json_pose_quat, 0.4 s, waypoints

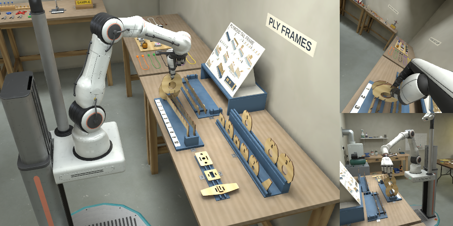R 523 386 213, 2 10 -99, 11 99 10, 0, tips 22 55 176, 25 75 178, 9 64 89, -14 61 79, -31 59 72. Base. Camera 101 -1164 1051, 21 80 -56, 97 -26 0
{"arm": {"position": [0.523, 0.386, 0.213], "rotation": [0.006, 0.055, 0.997, 0.050], "gripper": 0.000, "thumb": [0.022, 0.055, 0.176], "index": [0.025, 0.075, 0.178], "middle": [0.009, 0.064, 0.089], "ring": [-0.014, 0.061, 0.079], "little": [-0.031, 0.059, 0.072]}, "base": [0.000, 0.000, 0.000]}

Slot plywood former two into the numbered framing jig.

{"arm": {"position": [0.520, 0.388, 0.195], "rotation": [0.002, 0.045, 0.998, 0.053], "thumb": [0.024, 0.070, 0.171], "index": [0.026, 0.061, 0.173], "ring": [-0.015, 0.061, 0.079], "little": [-0.030, 0.059, 0.073]}}
